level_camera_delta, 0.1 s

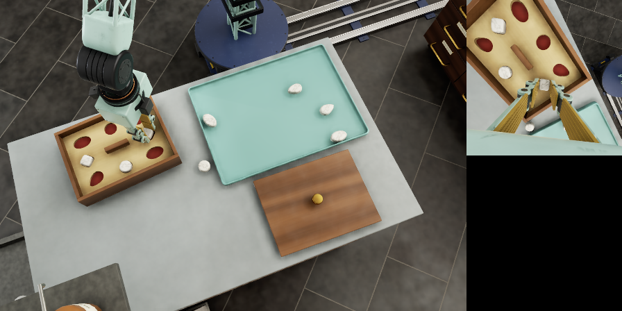R -270 1012 430, 1 100 0, 32 0 95, 30. Camera 1083, -2 94 33, 100 2 0

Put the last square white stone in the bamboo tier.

R499491500500500500494
